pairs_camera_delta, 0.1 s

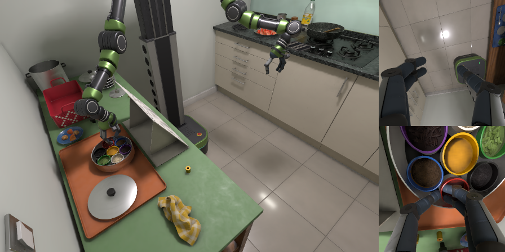R -394 71 1022, -3 80 60, -69 41 -59, 1, tips 0 -9 145, 12 9 146, -12 9 146. L 510 -338 1214, 6 74 67, -95 26 -20, 60, tips 0 39 145, 12 -38 147, -12 -38 147. Base. Camera 1627, -6 -74 -67

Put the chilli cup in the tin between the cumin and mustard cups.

R: position x=+0 y=+0 z=+0 grip=+3 thumb thumb_x=+0 thumb_y=-2 thumb_z=+0 index index_x=+0 index_y=+2 index_z=+0 middle middle_x=+0 middle_y=+2 middle_z=+0 | L: grip=+1 thumb thumb_x=+0 thumb_y=+0 thumb_z=+0 index index_x=+0 index_y=+0 index_z=+0 middle middle_x=+0 middle_y=+0 middle_z=+0 | base forward=+0 left=+0 turn_left=+0.0
